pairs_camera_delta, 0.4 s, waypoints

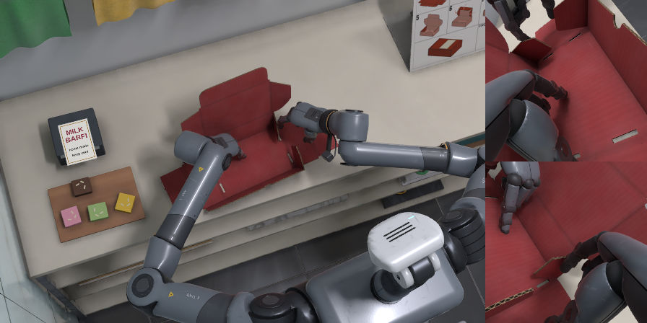R 138 -83 1876, -17 28 95, -81 -58 3, 39, tips 17 8 123, 27 83 125, 6 44 75, -13 40 67. L -53 4 1875, -14 38 91, -81 49 -33, 72, tips 17 13 122, 29 -107 123, 6 -44 75, -13 -40 67. Base. Camera 1779, 6 -34 -94

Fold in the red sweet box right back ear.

R: position x=-43 y=+8 z=+15 rotation rx=-1.5 ry=+1.9 rz=-0.9 grip=-1 thumb thumb_x=+0 thumb_y=+0 thumb_z=+0 index index_x=+0 index_y=+0 index_z=+0 middle middle_x=+0 middle_y=+0 middle_z=+0 ring ring_x=+0 ring_y=+0 ring_z=+0 | L: position x=-4 y=+11 z=+20 rotation rx=-3.1 ry=-3.4 rz=+1.0 grip=-3 thumb thumb_x=+0 thumb_y=+0 thumb_z=+0 index index_x=+0 index_y=+2 index_z=+0 middle middle_x=+0 middle_y=+0 middle_z=+0 ring ring_x=+0 ring_y=+1 ring_z=+0 | base forward=+0 left=+0 turn_left=+0.0
